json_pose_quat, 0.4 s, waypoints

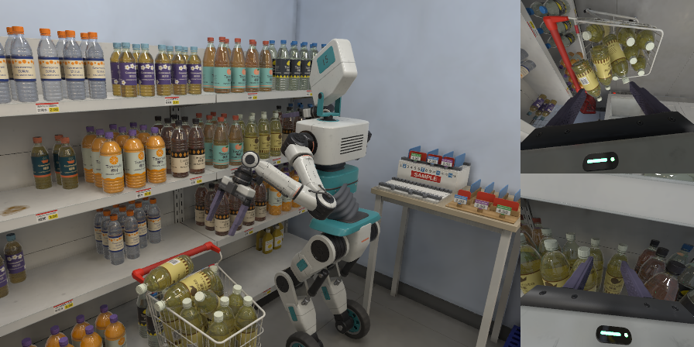R 554 -259 1139, 96 21 -20, 22 -98 0, 66. L 43 624 867, 12 43 -90, -98 -11 -19, 106. Base. Camera -947 1375 1423, 70 -66 -28, -68 -73 3
{"right": {"position": [0.554, -0.259, 1.139], "rotation": [0.069, -0.769, -0.084, -0.630], "gripper": 0.066}, "left": {"position": [0.043, 0.624, 0.867], "rotation": [0.208, -0.739, 0.634, 0.095], "gripper": 0.106}, "base": [0.000, 0.000, 0.000]}

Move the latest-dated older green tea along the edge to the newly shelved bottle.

{"right": {"position": [0.527, -0.098, 1.139], "rotation": [0.052, -0.772, -0.064, -0.631]}, "left": {"position": [0.044, 0.625, 0.866]}, "base": [0.000, 0.000, -0.001]}
